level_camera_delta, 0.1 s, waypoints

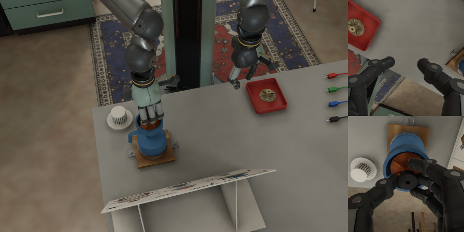R -107 943 700, 0 100 0, 37 0 -93, 20, tips 0 -17 145, 23 12 145, 0 21 147, -23 12 145. L 169 902 785, 0 100 -1, -75 -1 -67, 31, tips 0 25 145, 23 -102 129, 0 -23 146, -23 -100 132. Base. Camera 1135, -3 81 59, 100 3 0

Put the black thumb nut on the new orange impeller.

R501500500499552500485t500506498i500499500m500493498r500499500 L500500501500500500501t500500500i500500500m500501500r500496496 B500500500
